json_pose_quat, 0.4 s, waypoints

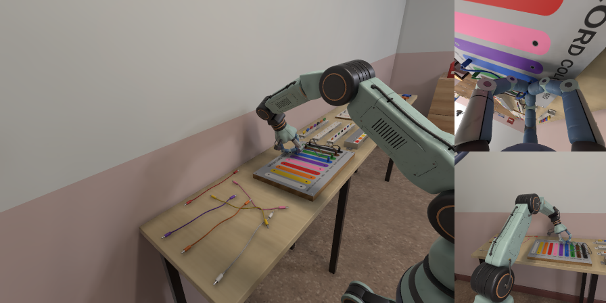R 503 -269 35, -29 -44 -85, 91 -41 -10, 3, tips 0 -12 133, 5 2 129, -10 6 133. Base. Camera 53 584 495, 66 -62 -42, -72 -69 -9
{"arm": {"position": [0.503, -0.269, 0.035], "rotation": [0.106, 0.802, 0.532, -0.252], "gripper": 0.003, "thumb": [0.000, -0.012, 0.133], "index": [0.005, 0.002, 0.129], "middle": [-0.010, 0.006, 0.133]}, "base": [0.000, 0.000, 0.000]}

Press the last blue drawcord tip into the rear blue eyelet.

{"arm": {"position": [0.504, -0.269, 0.033], "rotation": [0.106, 0.804, 0.532, -0.242], "gripper": 0.000, "thumb": [0.000, -0.004, 0.127], "index": [0.003, 0.002, 0.129], "middle": [-0.001, -0.002, 0.125]}}
